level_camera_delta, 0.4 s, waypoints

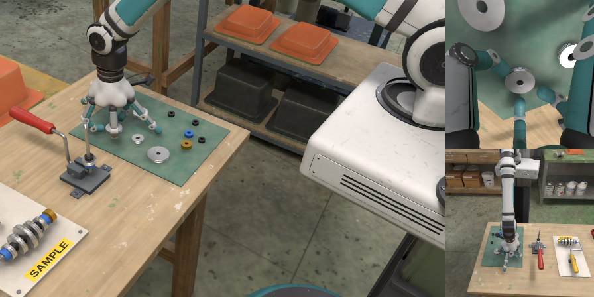R -195 700 860, 0 100 0, -39 0 -92, 49, tips 0 -32 133, 108 -35 133, 19 26 133, -19 26 133, -113 -37 129. Base. Camera 709, 8 65 76, 99 -12 0

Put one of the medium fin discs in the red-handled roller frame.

R500511500500500500499t500500500i503499497m500500500r500500500l500500499 B500500500
